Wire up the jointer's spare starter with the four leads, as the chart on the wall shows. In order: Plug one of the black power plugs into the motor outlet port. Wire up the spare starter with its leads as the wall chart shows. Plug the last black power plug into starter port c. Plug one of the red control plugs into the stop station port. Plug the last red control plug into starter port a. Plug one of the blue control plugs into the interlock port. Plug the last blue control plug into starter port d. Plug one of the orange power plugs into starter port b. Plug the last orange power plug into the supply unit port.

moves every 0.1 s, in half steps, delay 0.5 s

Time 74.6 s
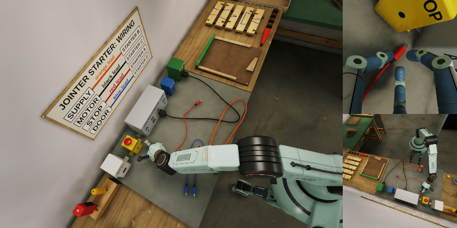C565 R448721301450573547532466588025t500480647i518511646m482511647e547620267

Rt500499500
Rt500498500
R500504500500500500500t500504500i496497500m504497500
R500506500
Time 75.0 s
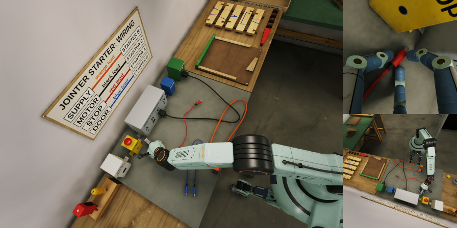C565 R446725303450573546532466588025t500481647i518511646m482511647e545624268

Ri496497500m504497500
Rt500500499i497498498m503498498
Rt500502498i496498497m505496497
Rm504496497
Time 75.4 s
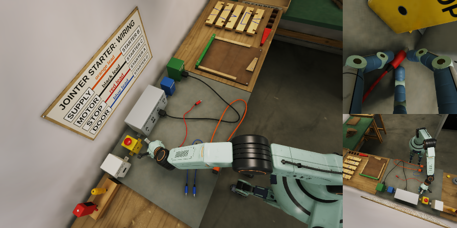C565 R446725303450573546532466588023t500481646i517510647m483510647e545624269

R502504501t500504499i497498499m504496498
hold
hold
Rm504495498
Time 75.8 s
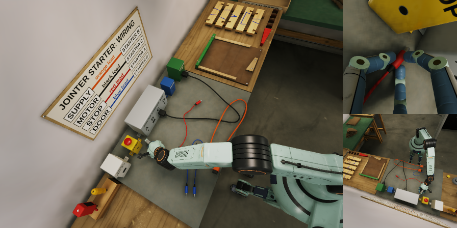C565 R446726303450573546532466589015t500484645i512507645m486509646e545625269

R500502500
R500496500
R500488500
R500478500t500503499m502496498
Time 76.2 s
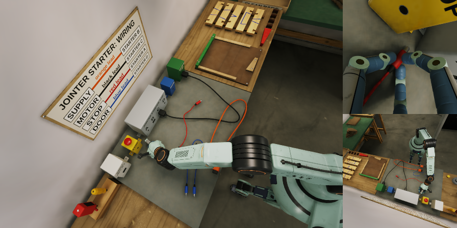C565 R446726303450573546532466589013t500485646i510506644m487509646e545625269

R500470500t500502500i501501501m501496499
R500468500
R500470500t500503499
R500482500
R500492500
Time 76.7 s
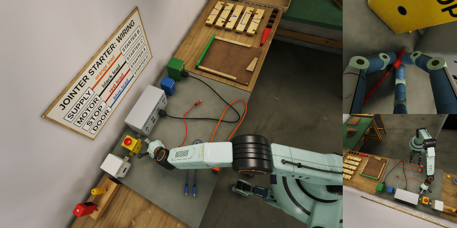C565 R446724304450573546532466588012t500484646i509505644m487509646e546623269

hold
hold
R501490498506498499500
R502478497509496497500
